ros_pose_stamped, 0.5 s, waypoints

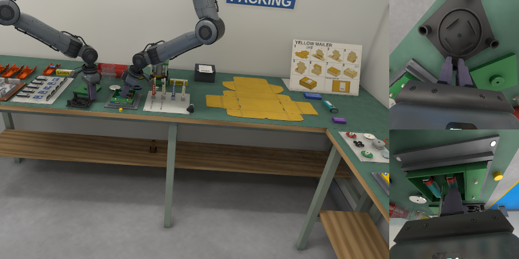R 144 5 846, 10 44 -89, -99 0 -11, 0. L 137 156 825, 0 0 -100, 75 66 0, 14. Base. Camera -1240 -282 1501, 86 -5 -51, 0 -100 9
right_pose: {position: {x: 0.1438, y: 0.0053, z: 0.8460}, orientation: {x: -0.698, y: 0.677, z: 0.123, w: 0.198}}
right_gripper: {position: 0.0000}
left_pose: {position: {x: 0.1366, y: 0.1557, z: 0.8249}, orientation: {x: -0.411, y: -0.911, z: 0.000, w: 0.001}}
left_gripper: {position: 0.0140}
base: {forward: 0.0000, left: 0.0000, turn_left: 0.000}

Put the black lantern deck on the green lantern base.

right_pose: {position: {x: 0.1598, y: -0.0731, z: 0.9066}, orientation: {x: -0.705, y: 0.698, z: 0.067, w: 0.106}}
right_gripper: {position: 0.0300}
left_pose: {position: {x: 0.1385, y: 0.1171, z: 0.8957}, orientation: {x: -0.111, y: -0.994, z: 0.002, w: 0.000}}
left_gripper: {position: 0.0000}
